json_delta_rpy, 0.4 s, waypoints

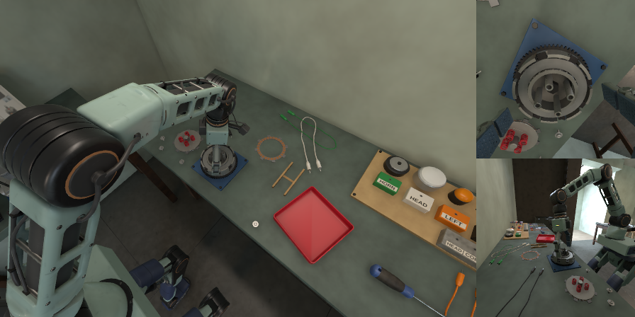R 530 119 70, -16 14 -98, -69 -72 1, 138. Base. Camera 316 -253 689, 35 41 -84, 66 -75 -9

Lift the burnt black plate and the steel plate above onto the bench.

{"arm": {"position": {"x": 0.5, "y": 0.7, "z": -19.8}, "rotation": {"roll": 0.1, "pitch": 0.0, "yaw": -0.5}}}
